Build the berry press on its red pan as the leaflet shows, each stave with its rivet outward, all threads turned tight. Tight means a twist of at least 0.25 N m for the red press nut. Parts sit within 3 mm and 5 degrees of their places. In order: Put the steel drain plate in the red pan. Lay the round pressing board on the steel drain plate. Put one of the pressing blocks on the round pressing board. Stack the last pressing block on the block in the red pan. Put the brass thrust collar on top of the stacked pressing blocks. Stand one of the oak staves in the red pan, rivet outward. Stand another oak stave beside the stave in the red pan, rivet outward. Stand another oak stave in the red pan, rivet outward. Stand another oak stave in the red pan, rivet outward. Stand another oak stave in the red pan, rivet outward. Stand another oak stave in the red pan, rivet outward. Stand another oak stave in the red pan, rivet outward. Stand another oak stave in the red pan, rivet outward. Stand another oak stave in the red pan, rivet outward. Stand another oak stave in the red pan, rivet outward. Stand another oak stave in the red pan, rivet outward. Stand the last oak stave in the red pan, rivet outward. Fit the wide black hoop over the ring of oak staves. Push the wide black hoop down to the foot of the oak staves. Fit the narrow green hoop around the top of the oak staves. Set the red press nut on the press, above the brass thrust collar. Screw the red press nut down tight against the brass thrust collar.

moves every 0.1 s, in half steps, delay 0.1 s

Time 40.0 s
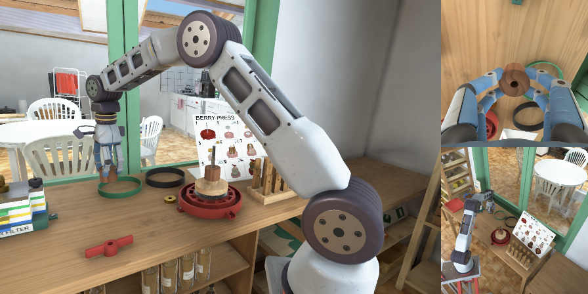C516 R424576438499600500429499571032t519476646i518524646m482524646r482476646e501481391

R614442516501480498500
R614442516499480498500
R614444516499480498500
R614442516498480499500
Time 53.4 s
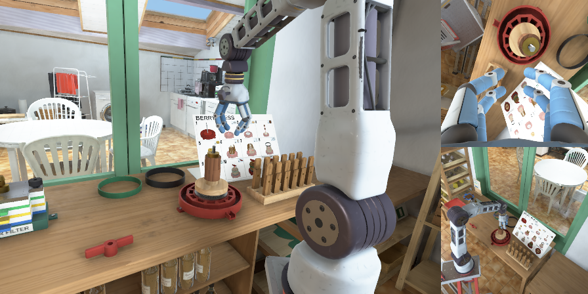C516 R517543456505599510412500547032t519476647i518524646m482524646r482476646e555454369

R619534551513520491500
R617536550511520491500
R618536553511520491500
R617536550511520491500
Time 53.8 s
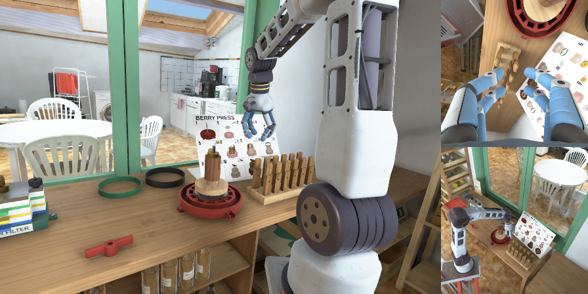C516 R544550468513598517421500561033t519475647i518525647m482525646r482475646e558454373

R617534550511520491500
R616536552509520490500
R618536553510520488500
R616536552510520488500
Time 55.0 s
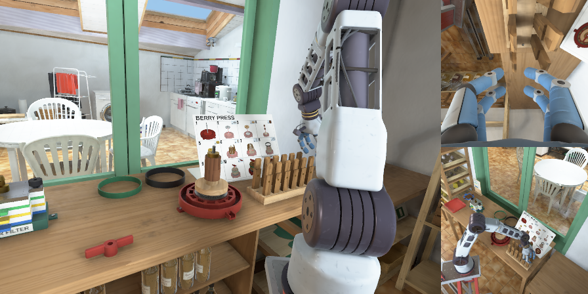C516 R601567493535591523445500584034t519475647i518525647m482525646r482475646e569462397

hold
hold
R500512500t500502500i500498500m500499500r500501500
R502522501t500505500i500495500m500496500r500504500
R502528501i500495500
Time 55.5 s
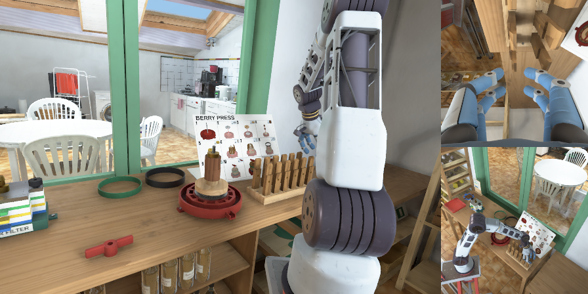C516 R601568493535591523445500584032t519476647i518524647m482524646r482476646e569463398

R500524500t500505500i500495500m500496500r500504500
R500516500t500504500i500496500m500496500r500504500
R500506500m500496500r500504500
Rt500507497i500489496m500490497r500509497
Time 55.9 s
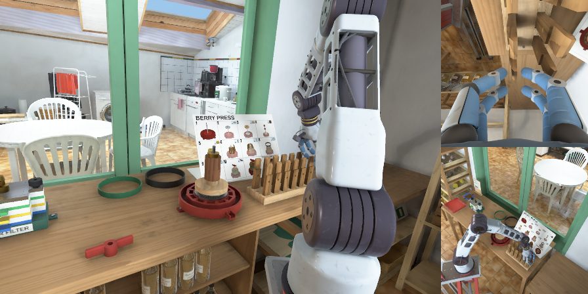C516 R602572493535591523445500584020t519482647i518518647m482519646r482481646e569464400

Rt500501500i500499500m500499500r500500501
R500500500t500501501i500500501m500499501r500501501
R500502500t500502502i500499502m500499502r500501502
Rt500504500i500496500m500497500r500504500
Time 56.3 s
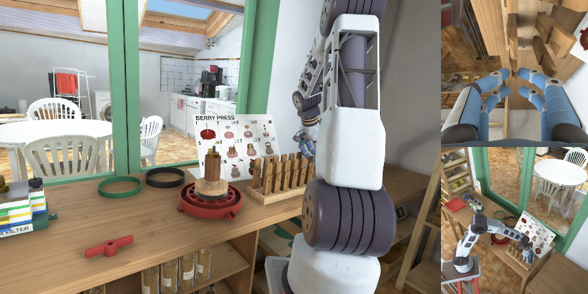C516 R602572493535591523445500584014t519485647i518515647m482516646r482484646e569464400

R500502500t500506500i500494500m500495500r500505500
Rt500506500i500495500m500495500r500505500
Rt499500500i500499500m500495500r500505500
Rt500499499i500500499m500495500r500505500
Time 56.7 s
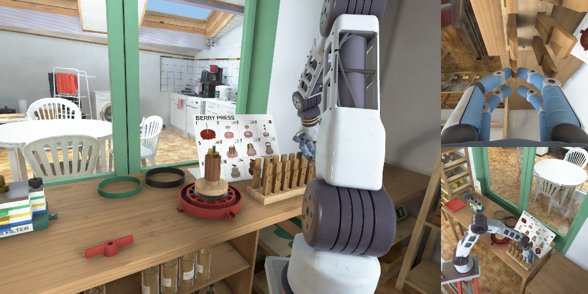C516 R602573493535591523445500584006t519489647i518511647m482511647r482488647e569464400

Rm500495500r500505500
Rt500504498i500495498m500497498r500503498
Rt500509497i500487495m500491495r500509495
R500496500t500513495i500481492m500485492r500515492
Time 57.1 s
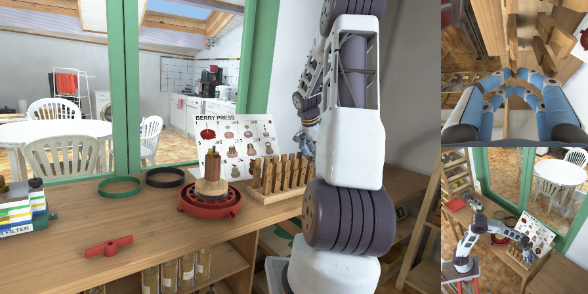C516 R602573493535591523445500584007t519488646i518512647m482507647r482493647e569464400

R500482500t500513494i500481491m500484492r500516492
R501464498
R507448492
R511444478500502500500
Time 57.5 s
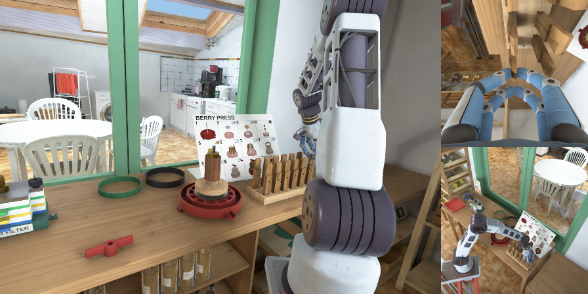C516 R602568493535591523445500584003t519490646i518510646m482505645r482494645e569462397

R506460456
R489484437
R454498430
R416500430
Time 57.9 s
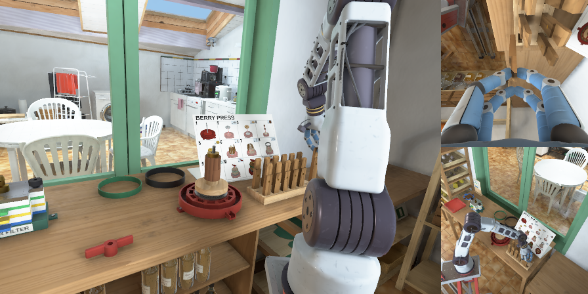C516 R601561483535591523446500584003t519490646i518510646m482505645r482494645e567457385

R391502429
R386500427
R384500427
R382500426
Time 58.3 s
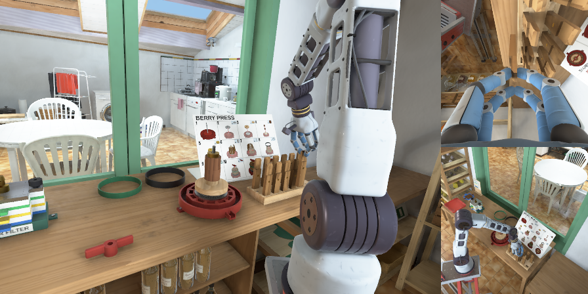C516 R583561470536590523446500584003t519490646i518510646m482505645r482494645e562455375

R381502428
R381502430
R377502435
R374502439
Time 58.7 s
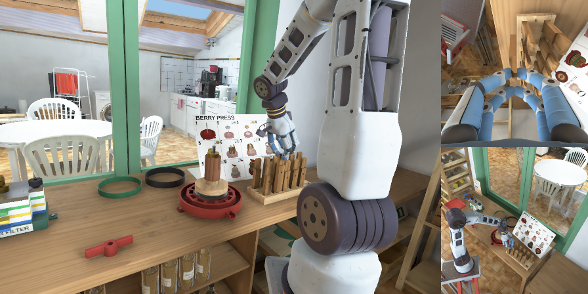C516 R556561454536590523446500584003t519490646i518510646m482505645r482494645e558453364

R373502442
R372502444
R374504447
R385504450
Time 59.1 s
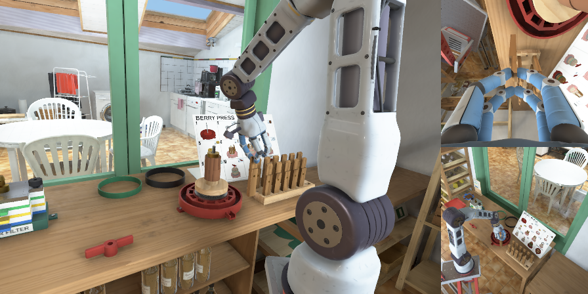C516 R530562442536590523446500584003t519490646i518510646m482505645r482494645e554453364

R414502465
R446500478
R472500490
R485502496
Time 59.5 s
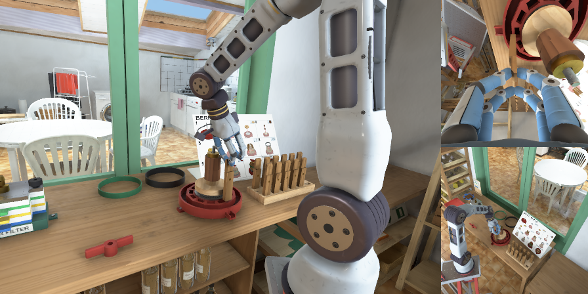C516 R515562435536590523446500584003t519490646i518510646m482505645r482494645e549454365

hold
R498500499
hold
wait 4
R495498509500496500500
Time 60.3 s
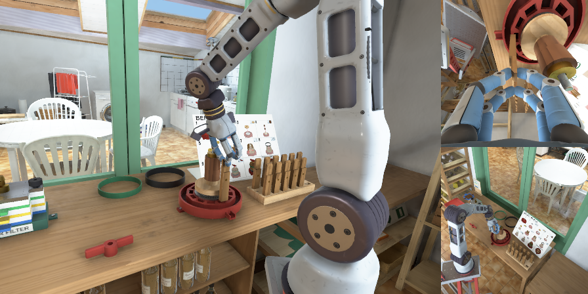C516 R514562435536591523446500584003t519490646i518510646m482505645r482494645e549454366

R491498516500494500500
R492504514
R496510505
R500518500
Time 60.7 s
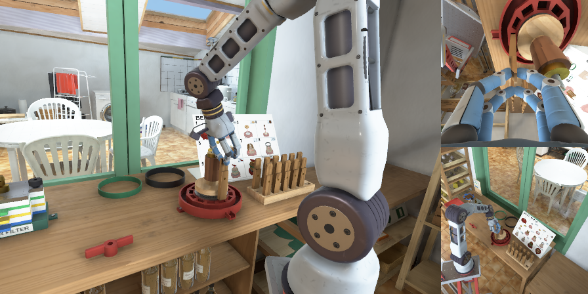C516 R512563437535591524444500583003t519490646i518510646m482505645r482494645e548454367

R500522500
R500518500
hold
hold
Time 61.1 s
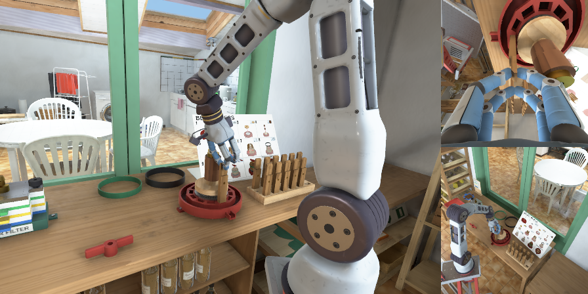C516 R513566437535591524444500583003t519490646i518510646m482505645r482494645e546455368

R500500500
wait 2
R500510500t500506497i500490496m500492496r500508496
R500518500t500501500i500499500m500499500r500501500
R500518500t500499500i500501500m500501500r500499500
R500512500
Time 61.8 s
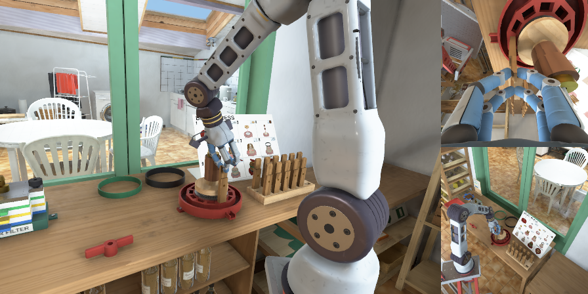C516 R513569437535591524444500583006t519489647i518511647m482507646r482493646e545455370

R501506498t500499499i500500499m500501499r500499499
Ri500501500
Rt500495500i500505500m500505500r500495500
R500498500t500494500i500506500m500508501r500492501
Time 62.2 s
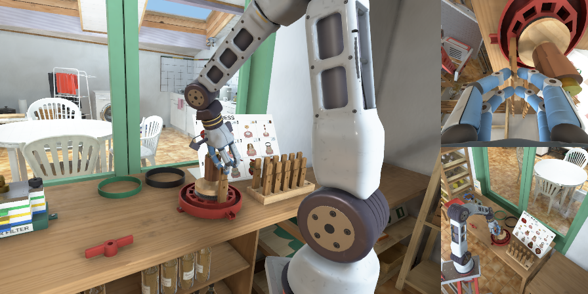C516 R513570437535591524444500583010t519487646i518513647m482508645r482491645e545455370

R504484501t500496500i500504500m500508501
R509468505t500499500r500495501
R533454522m500503501
R563454541
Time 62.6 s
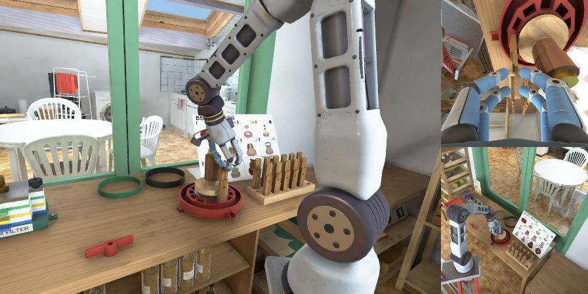C516 R514565437535591524444500583017t519483646i518517646m482516646r482484646e547455368

R592474558
R604496565r500499500
R613506570
R615508571501502498500
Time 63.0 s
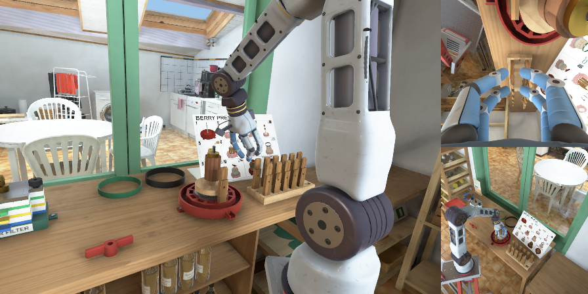C516 R535561451534591523444500583017t519483646i518517646m482517647r482483646e554454367

R614508573
R612510572
R614508573
R614508573
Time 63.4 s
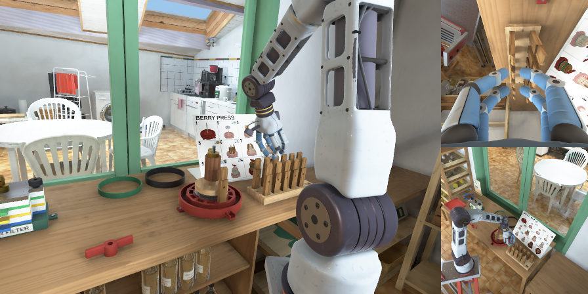C516 R559563466535591523444500583017t519483646i518517646m482517647r482483646e557455374

R614508573
R613510570
R607508568502502499500
R596510563
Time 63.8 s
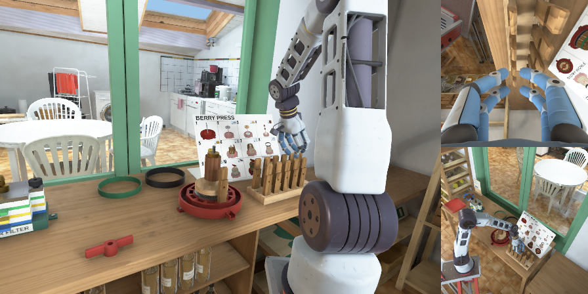C516 R582564480535591523445500583017t519483646i518517646m482517647r482483646e562457385

R570518545
R542528529
R517532513500500500500
R507530506
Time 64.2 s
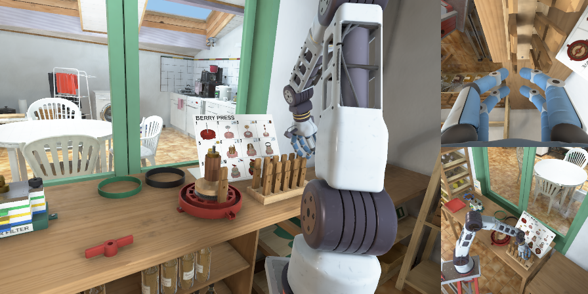C516 R592569487535591523445500584017t519483646i518517646m482517647r482483646e565460393

R500522500
R498512499
hold
hold
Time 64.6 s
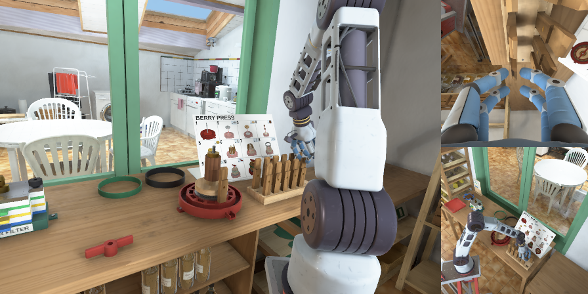C516 R592572487535591523445500584017t519483646i518517646m482517647r482483646e565461395

hold
R500502500t500502500i500497500m500496500r500503500
Rt500504500i500495500m500495500r500504500
Rm500494500r500504500
Rt500504500i500495500m500494499r500504500
Rt500504500i500495500m500494499r500504500
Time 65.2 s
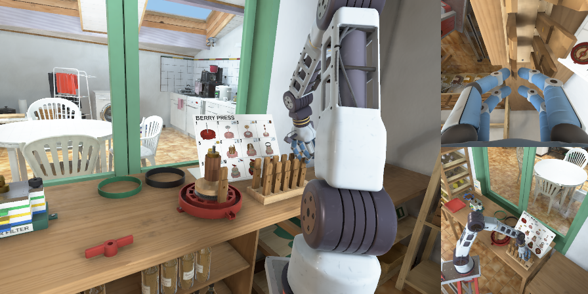C516 R592573487535591523445500584009t519487646i518512647m482512647r482487646e565461395

Rt500504500i500495500m500495500r500504500
Rt500499500i500500499m500496500r500505500
Ri500500499m500496500r500505500
Rr500505500
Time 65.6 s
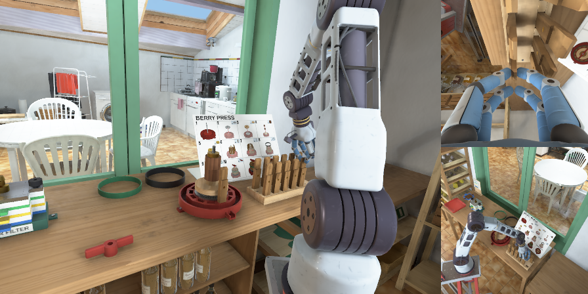C516 R592572487535591523445500584007t519488647i518511647m482506647r482491647e565461395

R500498500t500504499i500494498m500496498r500503498
R500484500t500509497i500488496m500489495r500510495
R501466498t500513495i500482492m500483491r500516491
R506448493i500482491m500483490r500517491
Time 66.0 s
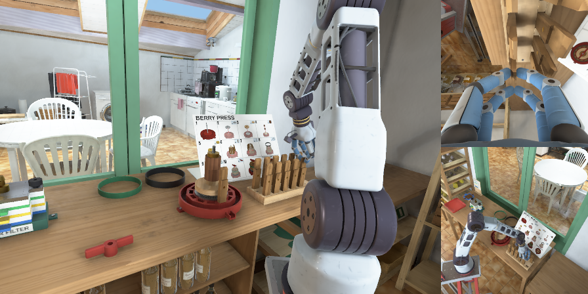C516 R592571487535591523445500584004t519489646i518509646m482505646r482493646e565460393

R509444482500498500500t500512494i500482491m500483491
R507460460500494500500
R497484439500492500500
R465496434500488500500t500512495
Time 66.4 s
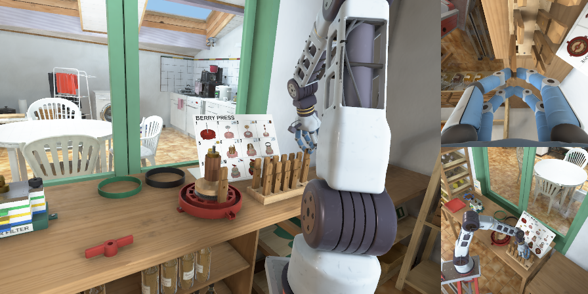C516 R593561481535591524443500582003t519489646i518509646m482504646r482493646e565457383

R427500437500482500500
R400500436498478499500
R391500431498476499500
R386500432500476500500
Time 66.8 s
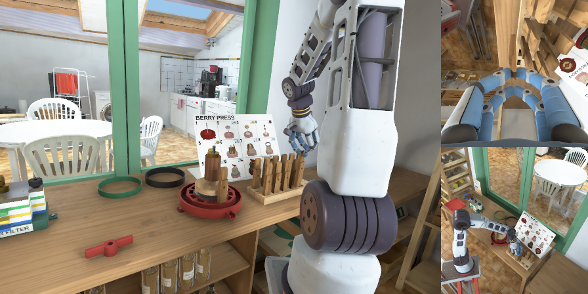C516 R578561468532590528433500574003t519489646i518509646m482504646r482493646e562453368

R383502435499476502500
R382502441499478502500
R380502447499478502500
R376502454499478502500
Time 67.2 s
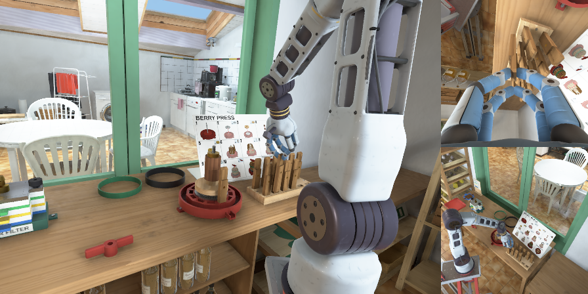C516 R554561455527590534422500562003t519489646i518509646m482504646r482493646e561452358

R375502458498478501500
R378502462498480501500
R387502465499482502500
R415502476499486502500
